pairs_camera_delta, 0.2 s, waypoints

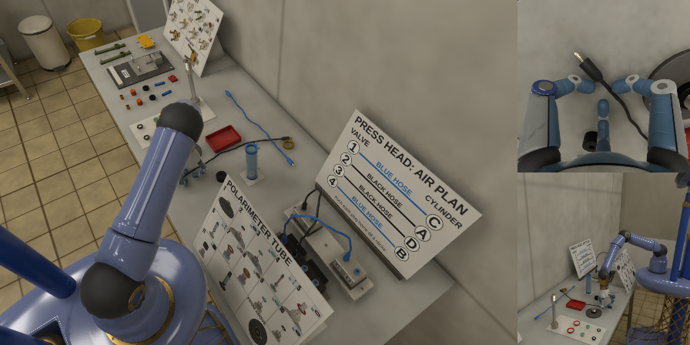R -253 17 1204, -8 64 77, 38 -69 62, 26, tips 0 -22 132, 19 10 132, -18 10 131. Base. Camera 982, 0 -59 -81

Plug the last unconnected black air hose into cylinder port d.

position x=-1 y=+3 z=+2 rotation rx=-0.5 ry=-0.1 rz=+0.0 grip=+2 thumb thumb_x=+0 thumb_y=+0 thumb_z=+0 index index_x=+0 index_y=+0 index_z=+1 middle middle_x=-2 middle_y=+2 middle_z=+3 | base forward=+0 left=+0 turn_left=+0.0
